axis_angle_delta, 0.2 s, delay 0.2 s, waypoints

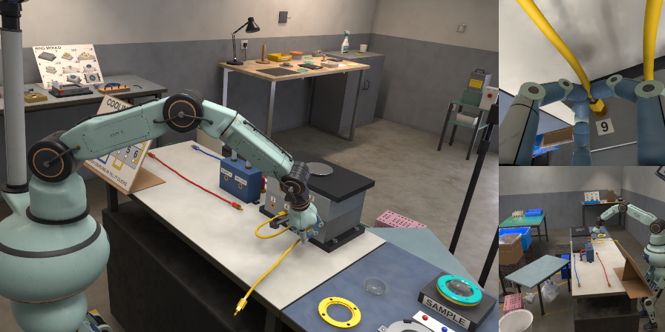R 541 -448 897, 37 1 -93, 73 61 30, 2, tips 0 -1 133, 12 12 133, -9 5 131. Base. Camera -357 -1106 1612, 63 66 -40, 74 -67 7

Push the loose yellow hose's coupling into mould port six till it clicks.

position: 0.6 0.0 0.2; rotation: -0.05 1.00 0.07 1.7; gripper: 1.6; thumb: 0.0 2.0 -2.0; index: -2.5 -1.9 -2.6; middle: 2.2 -1.2 -2.3
base: -0.1 0.0 0.0
